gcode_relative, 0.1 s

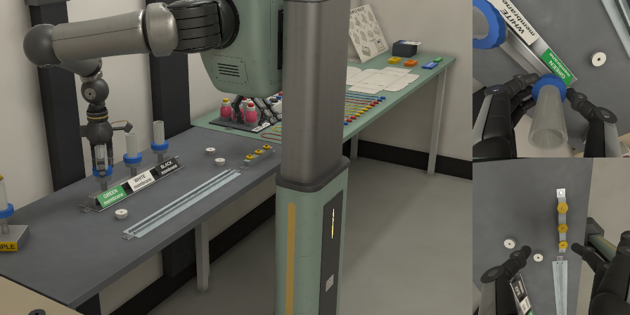R 314 -383 139, -2 0 -100, -100 0 2, 66, tips 0 -43 145, 23 103 129, 0 41 146, -23 102 129. L 497 139 109, 0 0 -100, -68 73 0, 52, tips 0 32 144, 23 -28 145, 0 -37 146, -23 -31 146. Base. Camera -738 1305 806, 51 -77 -38, -84 -55 -1

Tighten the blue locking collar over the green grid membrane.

T1 G91 G1 X0.0 Y0.0 Z0.0 A0.0 B0.0 C0.0 S65.7
T2 G91 G1 X0.3 Y0.1 Z-0.3 A0.0 B0.0 C-11.9 S36.2
